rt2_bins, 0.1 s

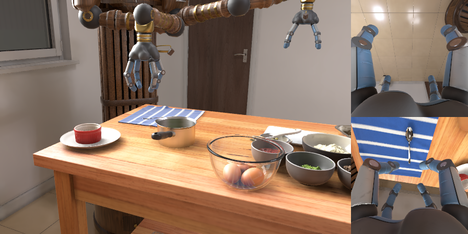R 615 -99 148, 0 -1 -100, 20 -98 1, 79, tips 0 -49 179, 49 0 179, 0 49 179, -50 0 179. L 524 812 303, 0 0 -100, 0 -100 0, 195, tips 0 110 179, 110 0 179, 0 -110 179, -110 0 179. Camera 1791 -438 365, -89 36 -28, 37 93 1

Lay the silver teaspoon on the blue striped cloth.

1 128 128 128 128 128 128 151 128 128 128 128 128 128 128 128 128 128 128 128 128 128 128 128 128 128 0 128 128 128 128 128 128 128 128 128 128 128 128
